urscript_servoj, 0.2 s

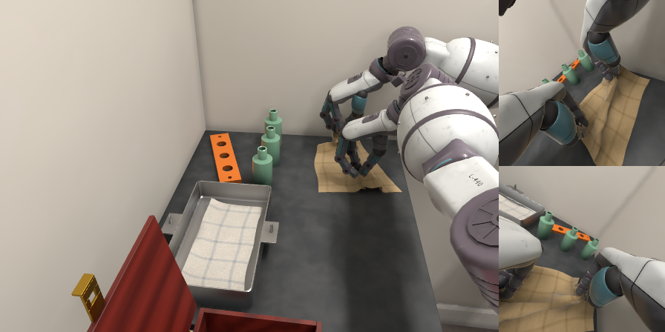R joints 21 38 4 100 35 -71 7, 660 -488 70, 0 1 -100, 100 -5 0, 0, tips 7 59 149, 26 60 154, 5 81 153. L joints 69 -7 -86 78 20 -84 81, 604 -353 51, -2 -1 -100, -100 10 2, 0, tips 19 -49 151, 29 -63 154, 6 -67 153. Torso joints 539. Base. Camera 590 493 622, 27 -78 -57, -95 -30 -3
servoj([0.3702, 0.6643, 0.0638, 1.7468, 0.6177, -1.2419, 0.1184]) # right
rq_move(255) # right
set_thumb([0.007, 0.059, 0.149]) # right
set_index([0.026, 0.060, 0.154]) # right
set_middle([0.005, 0.081, 0.153]) # right
servoj([1.2125, -0.1237, -1.5014, 1.3698, 0.3444, -1.4596, 1.4063]) # left
rq_move(255) # left
set_thumb([0.019, -0.049, 0.151]) # left
set_index([0.029, -0.063, 0.154]) # left
set_middle([0.006, -0.067, 0.153]) # left
set_torso([0.539])
set_base([0.000, 0.000, 0.0000])

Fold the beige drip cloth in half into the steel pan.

set_thumb([0.023, 0.075, 0.144]) # right
set_index([0.029, 0.046, 0.148]) # right
set_middle([0.006, 0.075, 0.151]) # right
servoj([1.2113, -0.1248, -1.5012, 1.3695, 0.3431, -1.4630, 1.4100]) # left
set_thumb([0.021, -0.046, 0.153]) # left
set_index([0.030, -0.071, 0.156]) # left
set_middle([0.006, -0.070, 0.155]) # left
set_base([0.000, 0.000, 0.0002])
